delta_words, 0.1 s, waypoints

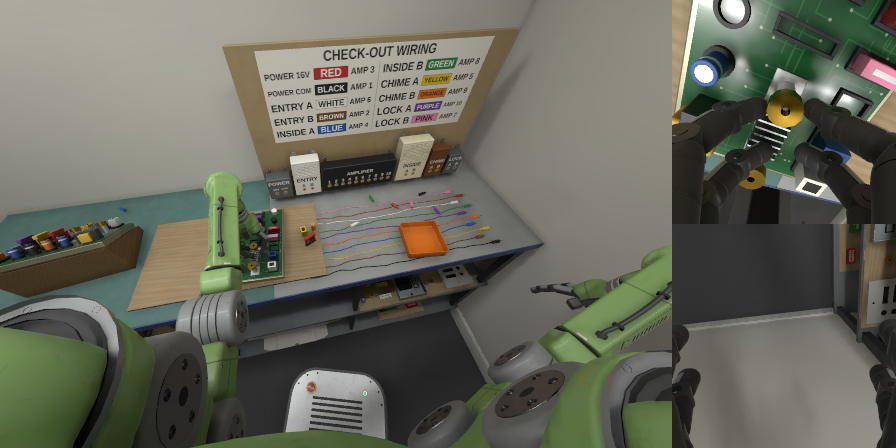R 565 584 162, 0 100 0, -12 0 99, 126, tips 18 -74 147, 18 74 147, -18 74 147, -18 -74 147. L -269 632 391, 4 100 -8, 86 0 51, 23, tips 18 20 147, 18 -19 147, -18 -15 147, -18 16 146. Base. Camera 710, 0 79 62, 100 0 0

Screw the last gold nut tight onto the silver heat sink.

R right 0 tipaway 0m500500500 L left 4 up 1 near 1 cw 16 close 19t500482494i500520492m500517492r500484493 B500499500
